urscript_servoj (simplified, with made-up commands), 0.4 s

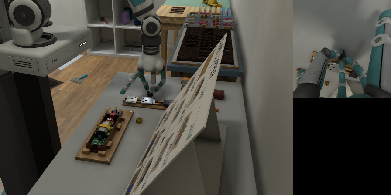R joints -21 27 127 0 26 45, 441 149 836, 0 0 -100, 92 -40 0, 20, tips 0 -18 147, 113 -37 129, 11 14 146, -11 14 147, -113 -37 129. Torso joints 670. Base. Camera 770 -790 1364, -30 81 -50, 94 34 0
servoj([-0.3716, 0.4726, 2.2126, -0.0042, 0.4581, 0.7868])
rq_move(223)
set_thumb([0.000, -0.018, 0.147])
set_index([0.113, -0.037, 0.129])
set_middle([0.011, 0.014, 0.146])
set_ring([-0.011, 0.014, 0.147])
set_little([-0.113, -0.037, 0.129])
set_torso([0.670])
set_base([0.000, 0.000, 0.0000])

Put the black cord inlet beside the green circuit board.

servoj([-0.3707, 0.4816, 2.2131, -0.0043, 0.4474, 0.7860])
rq_move(225)
set_thumb([0.000, -0.016, 0.147])
set_index([0.113, -0.036, 0.129])
set_middle([0.010, 0.013, 0.147])
set_ring([-0.010, 0.013, 0.147])
set_little([-0.113, -0.036, 0.129])
